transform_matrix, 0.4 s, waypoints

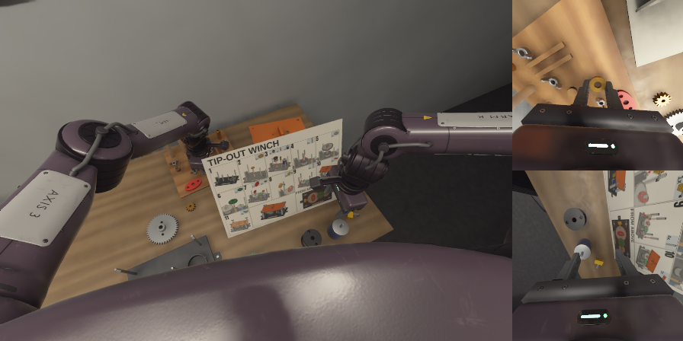R 319 -271 1017, 0 0 -100, 100 5 0, 66. L 579 96 879, 0 0 -100, -97 26 0, 29. Base. Head -10 60. Camera 123 -14 1614, 49 -8 -87, -17 -98 0
right matrix: -0.053 0.999 -0.001 0.319 0.999 0.053 0.001 -0.271 0.001 -0.001 -1.000 1.017; gripper: 0.066
left matrix: -0.261 -0.965 -0.003 0.579 -0.965 0.261 -0.002 0.096 0.002 0.002 -1.000 0.879; gripper: 0.029
base: 0.000 0.000 0.000
head: -0.174 1.047

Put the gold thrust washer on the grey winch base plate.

right matrix: -0.053 0.999 -0.001 0.319 0.999 0.053 0.001 -0.270 0.001 -0.001 -1.000 1.017
left matrix: -0.259 -0.966 -0.003 0.520 -0.966 0.260 -0.002 0.142 0.003 0.002 -1.000 0.958; gripper: 0.000
